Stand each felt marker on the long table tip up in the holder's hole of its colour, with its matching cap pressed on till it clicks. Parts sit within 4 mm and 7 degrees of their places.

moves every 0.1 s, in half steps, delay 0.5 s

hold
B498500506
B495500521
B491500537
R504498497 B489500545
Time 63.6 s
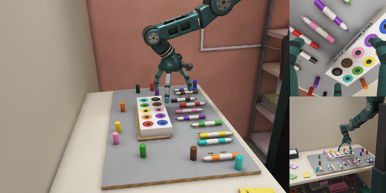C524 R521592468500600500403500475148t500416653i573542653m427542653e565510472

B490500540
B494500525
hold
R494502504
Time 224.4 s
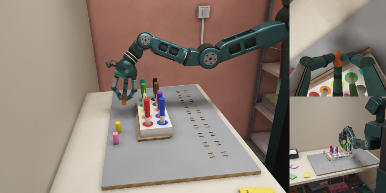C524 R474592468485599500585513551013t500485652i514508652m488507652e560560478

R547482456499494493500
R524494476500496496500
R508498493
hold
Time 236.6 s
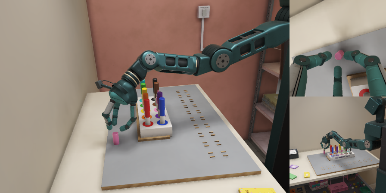C524 R469602419467593487565533568031t500476653i521512653m479512652e563558457

R500512500501500503500
R499522502
R497528501
R497528501
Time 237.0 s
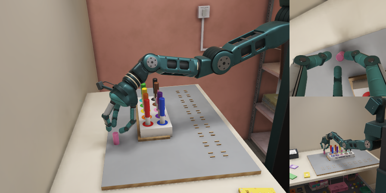C524 R469602419466593487565534568031t500476653i521512653m479512652e563559457

R500522500
R500516500
hold
hold
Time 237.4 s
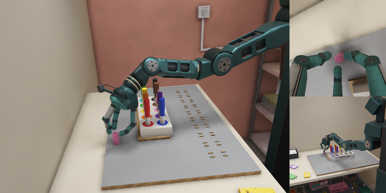C524 R468606419465593487565534568031t500476653i521512653m479512652e563560457

hold
R500502500t500505500i495497500m503498501
R500504500
R500504500t500505500m504498500
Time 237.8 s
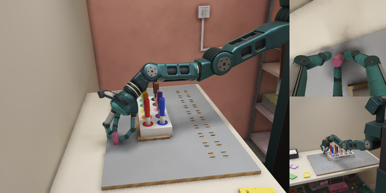C524 R468610419465593487565534568031t500476653i521512653m479512652e563560457

Rt500505500i495497500m505497500
R500492500t500505500i495497500m505497500
R500484500t500505500i495497500m505497500
R500486500t500505497i493496496m507496496
Rt500514492i481489487m519489487
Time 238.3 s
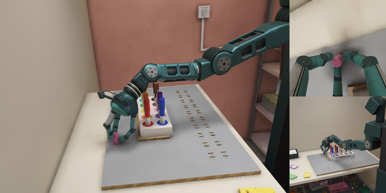C524 R468610419465593487565534568023t500481653i517510653m482511653e563559457

Rt500522486i471483477m529483478
Rt500523486i470483476m530483477
Rm530483477
R502492501t500520489e503498499
